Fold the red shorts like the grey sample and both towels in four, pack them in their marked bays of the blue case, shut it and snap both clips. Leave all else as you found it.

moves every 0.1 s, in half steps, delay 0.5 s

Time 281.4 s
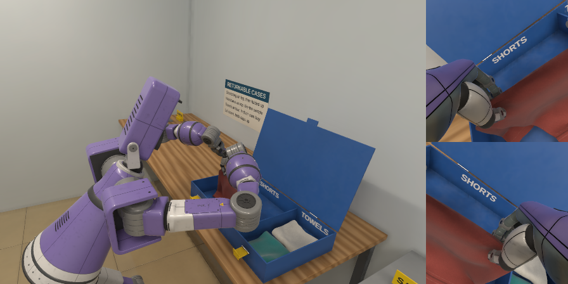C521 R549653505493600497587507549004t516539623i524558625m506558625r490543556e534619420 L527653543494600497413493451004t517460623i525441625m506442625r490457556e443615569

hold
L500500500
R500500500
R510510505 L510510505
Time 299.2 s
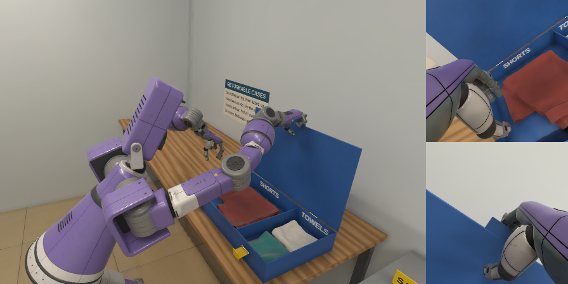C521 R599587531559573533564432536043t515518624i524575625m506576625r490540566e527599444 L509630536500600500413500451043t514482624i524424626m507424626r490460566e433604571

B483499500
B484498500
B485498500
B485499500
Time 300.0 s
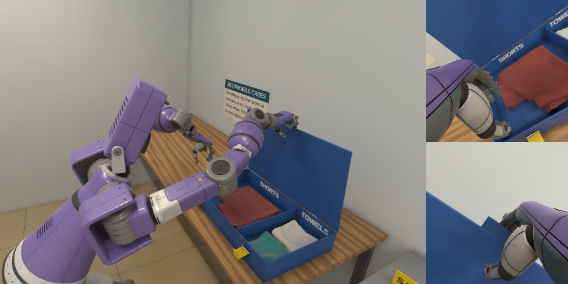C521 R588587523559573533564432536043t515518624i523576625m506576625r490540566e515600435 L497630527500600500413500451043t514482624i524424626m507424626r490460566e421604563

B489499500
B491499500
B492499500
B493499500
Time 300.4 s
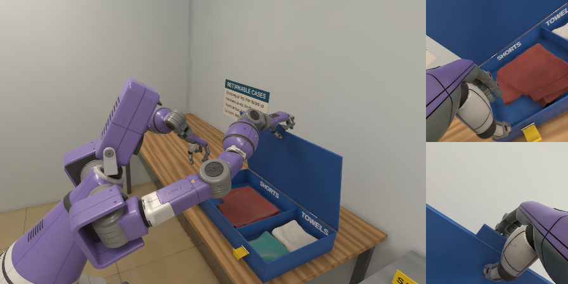C521 R583587519559573533564432536044t515517624i523576625m506576625r490540566e511600432 L493630524500600500413500451043t514482624i524424626m507424626r490460566e416604559

B495499500
Rt500501500 B496499500
hold
B498500500
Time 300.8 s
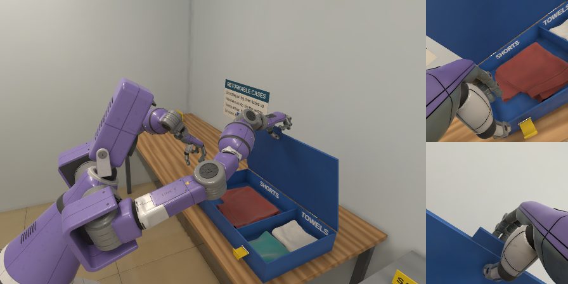C521 R579587517559573533564432536044t515517624i523576625m506576625r490540566e507600429 L489630521500600500413500451043t514482624i524424626m507424626r490460566e413604557

Rt500502500
hold
hold
hold
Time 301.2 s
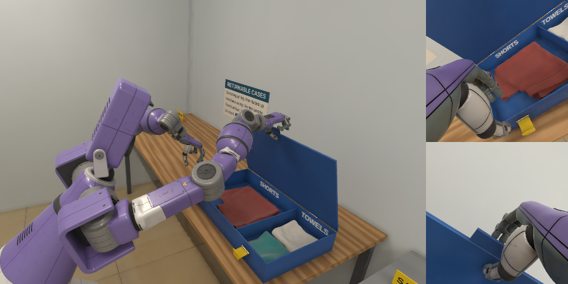C521 R578587515559573533564432536044t515517624i523576625m506576625r490540566e505600428 L488630520500600500413500451043t514482624i524424626m507424626r490460566e411604555

R485504491
R468508483502500498500
R462512477
R462512479502500498500
R462514481502500498500
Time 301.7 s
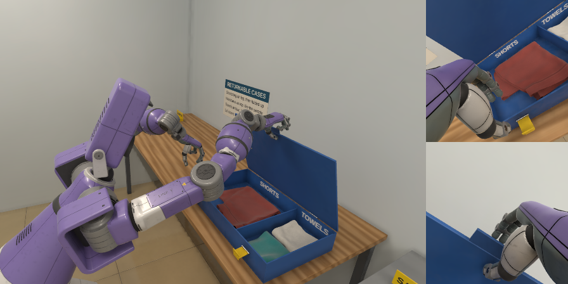C521 R577587515559573533564432536044t515517624i523576625m506576625r490540566e505600428 L487630520500600500413500451043t514482624i524424626m507424626r490460566e410604555

R460516481502500496500
R462516481t500501500
R462516483502500498500e507506469
R462518483e506502471
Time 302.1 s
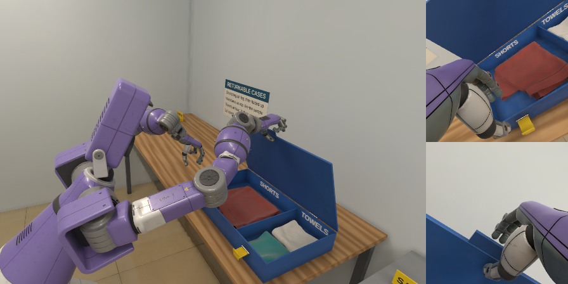C521 R572589512560572534563431536043t515518624i523576625m506576625r490540566e508602421 L487630520500600500413500451043t514482624i524424626m507424626r490460566e410604555

R463518485500500498500
R463520487500500498500
R463522487502500498500
R463522487502500498500
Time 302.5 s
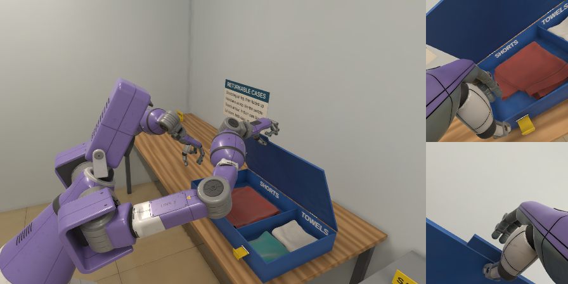C521 R564592508562570535561429535044t515517624i523576625m506576625r490540566e510605413 L487630520500600500413500451043t514482624i524424626m507424626r490460566e410604555

R465522487
R465526489500500498500
R467526489502500498500
R467528489502500498500
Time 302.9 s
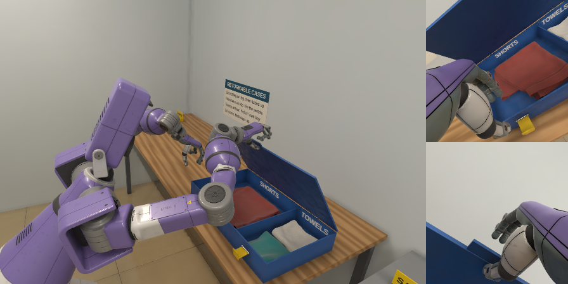C521 R557596505563569535560427534044t515517624i523576625m506576625r490540566e512606408 L487630520500600500413500451043t514482624i524424626m507424626r490460566e410604555

R467528489e503510486
R469530489500500498500t501503500e501504488
R471530488502500498500
R471532488502500498500
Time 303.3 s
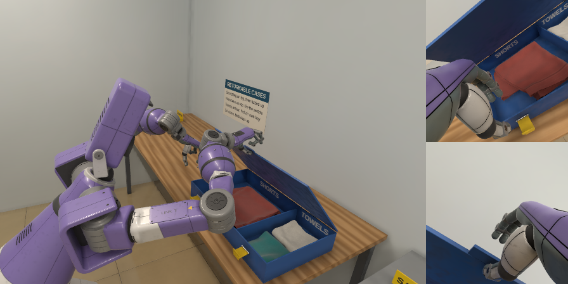C521 R549600502564567536559426533044t515517624i523576625m506576625r490540566e513610404 L487630520500600500413500451043t514482624i524424626m507424626r490460566e410604555

R473530488
R475534488500500498500
R475534490
R477536490500500498500t501503500
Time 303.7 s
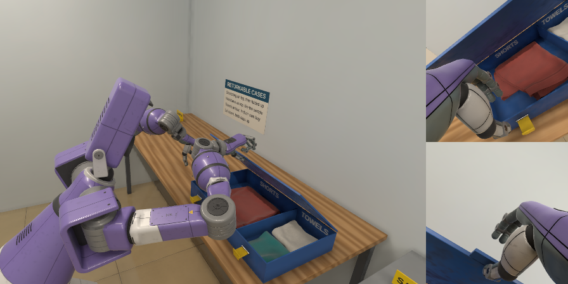C521 R542606500566566537557425532044t514516624i523576625m506576625r490540566e513612401 L487630520500600500413500451043t514482624i524424626m507424626r490460566e410604555

R479536490502500498500
R479540488502500498500e501520492
R481538490502500498500e500514496
R481538492t501504499
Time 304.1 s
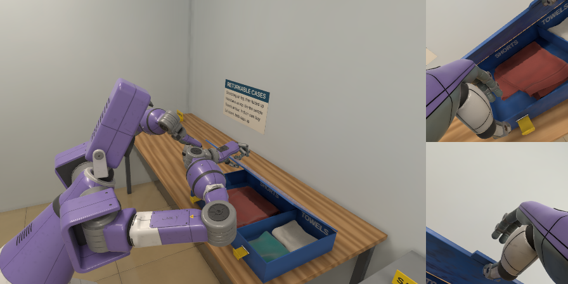C521 R536613497567564538556423532044t515517625i523576625m506576625r490540566e514616399 L487630520500600500413500451043t514482624i524424626m507424626r490460566e410604555

R483538491500500498500
R483540491
R485540491502502498500
R483542491502500498500
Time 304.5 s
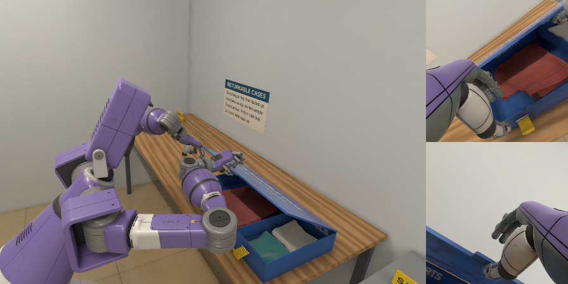C521 R531621494568563539554422531044t515517625i523576625m506576625r490540566e514620398 L487630520500600500413500451043t514482624i524424626m507424626r490460566e410604555

R485540493502500496500t501503500e500520498
R487542493e498516502
R487542493502500498500
R489542493t501503500
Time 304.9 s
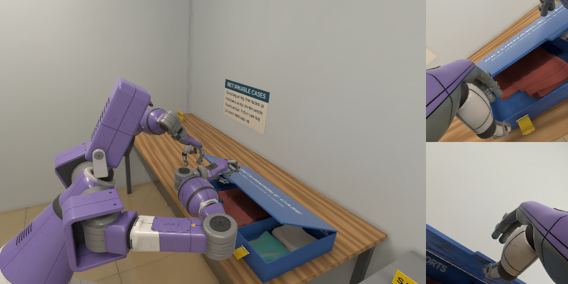C521 R528629492569561539553421531043t515518624i523576625m506576625r490540566e514625397 L487630520500600500413500451043t514482624i524424626m507424626r490460566e410604555

R490542495502500498500
R490544495
R492544497502500496500e496524502
R492544497t500502500e496522502
